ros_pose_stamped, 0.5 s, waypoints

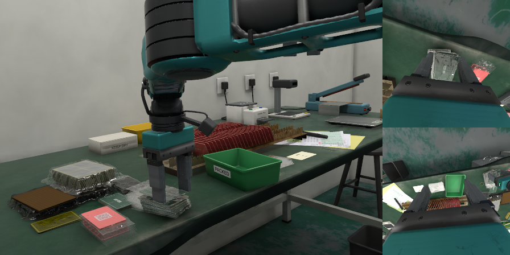R 478 -114 315, 1 0 -100, -1 100 0, 83. L 583 175 56, 0 0 -100, -13 99 0, 61. Camera 55 559 301, 75 -63 -18, -65 -76 -5
right_pose: {position: {x: 0.4777, y: -0.1144, z: 0.3145}, orientation: {x: -0.005, y: 1.000, z: -0.001, w: 0.003}}
right_gripper: {position: 0.0825}
left_pose: {position: {x: 0.5825, y: 0.1746, z: 0.0557}, orientation: {x: 0.067, y: -0.998, z: 0.000, w: 0.002}}
left_gripper: {position: 0.0613}

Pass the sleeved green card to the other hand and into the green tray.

right_pose: {position: {x: 0.4909, y: -0.0743, z: 0.2876}, orientation: {x: -0.089, y: 0.995, z: 0.003, w: 0.051}}
right_gripper: {position: 0.0760}
left_pose: {position: {x: 0.5826, y: 0.1754, z: 0.0898}, orientation: {x: -0.188, y: -0.982, z: 0.001, w: -0.009}}
left_gripper: {position: 0.0581}
